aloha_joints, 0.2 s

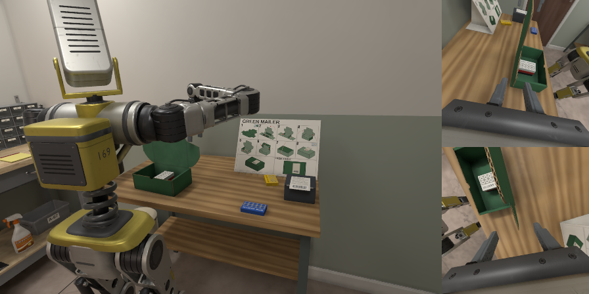R joints 96 42 -87 102 98 -90 -15, 445 -148 243, 2 10 -99, 97 -25 -1, 74. L joints 81 42 -84 53 138 -89 -94, 530 203 210, -18 -79 -59, -97 22 1, 34. Torso joints 458. Base. Camera -550 -502 519, 93 22 -30, 22 -98 -5
[1.407, 0.725, -1.459, 0.930, 2.410, -1.552, -1.634, 0.31, 1.682, 0.737, -1.522, 1.780, 1.715, -1.576, -0.261, 0.67, 0.458, 0.000, 0.000, 0.000]

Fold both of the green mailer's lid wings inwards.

[1.407, 0.725, -1.459, 0.930, 2.410, -1.553, -1.634, 0.31, 1.678, 0.742, -1.520, 1.767, 1.714, -1.580, -0.313, 0.67, 0.458, 0.000, 0.000, 0.000]
